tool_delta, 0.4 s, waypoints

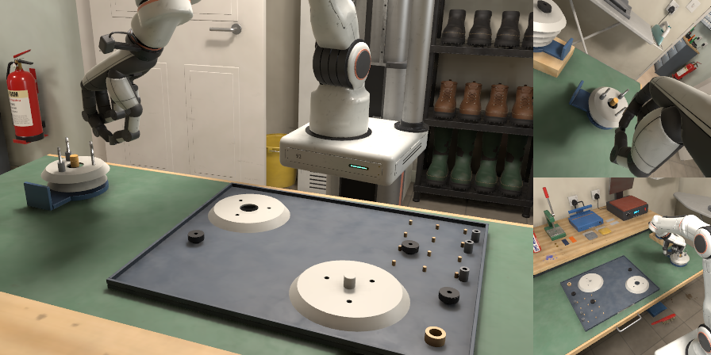R -289 325 1015, 1 100 0, -82 1 57, 0, tips 24 50 155, 26 79 157, 9 64 91, -14 59 81, -31 59 74. Base. Camera 1263, 0 36 93, 100 0 0

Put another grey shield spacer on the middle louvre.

R495569493499500520501t501503499i501496498m500500500r500500500l501500501
